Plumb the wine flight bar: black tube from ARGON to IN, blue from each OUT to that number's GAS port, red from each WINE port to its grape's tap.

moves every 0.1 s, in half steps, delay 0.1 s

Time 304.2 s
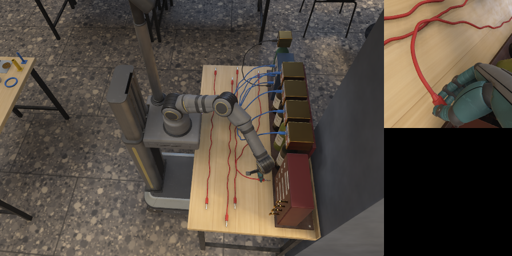C558 R567854388509590457506542590009t514527604i518549606m504548605e521757432

R539500496500490503500
R537500497
R531500497499494498500
R527500498500494494500
R526500497499494490500
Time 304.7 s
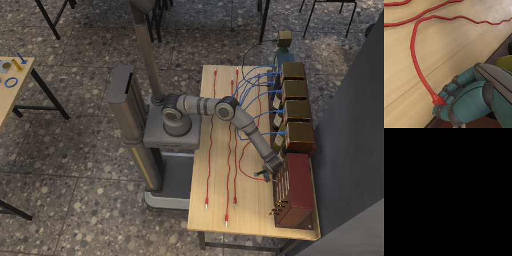C558 R573854387511590457502543590009t513527604i518549606m504548605e522762431

R521500498500494487500
R520500496500494484500
R513498497500494487500
R513498497499496490500
R512498498499496493500
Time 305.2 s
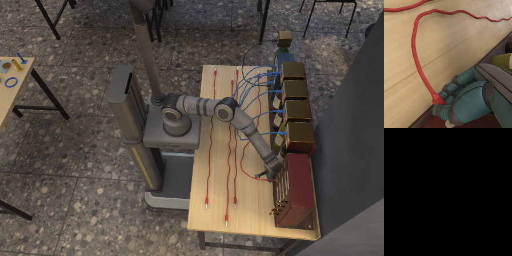C558 R577854387520588458502543590009t514527604i518549606m505548605e522762430

hold
Rm499491495
hold
hold
R500500500t500511497i499493498m501496498
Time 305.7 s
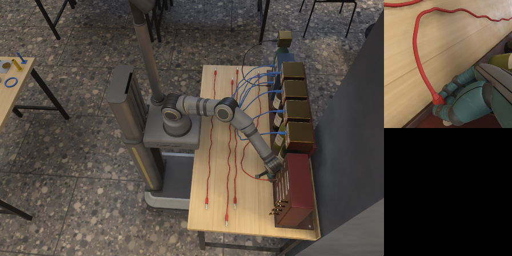C558 R577854387522588458501543591009t514527604i518549606m503548604e522762430

R499500498t499500500i500499500m501501501
Rt500499500i500501500m501501501
R499498498t500499499i500501499m500502500
R497500500500500497500t500498500i500502500m500502500
R496500498499498493500t500498500i500503500m500503500
R493500501500496484500t499495500i500507499m500507500e485472489
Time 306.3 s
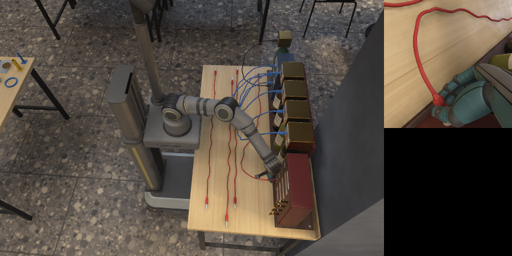C558 R577854387523588458502543590015t514524604i518553606m504551605e521761430

R490500501498492476500t499497500i499505499m500506500
R487502500499488467500t499499500
R486504499498486460500
R483504499498484457500i500499500
R483504499497484456500i500499500
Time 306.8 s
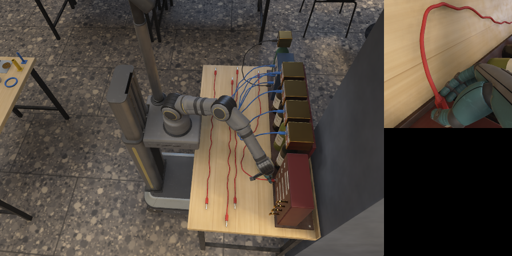C558 R576855386542581459504543590023t513522605i518557605m504557605e516753425

R483502499497482456500
R483504499497482456500
R483504499497482456500
R486504499497484456500
R487502498496486459500
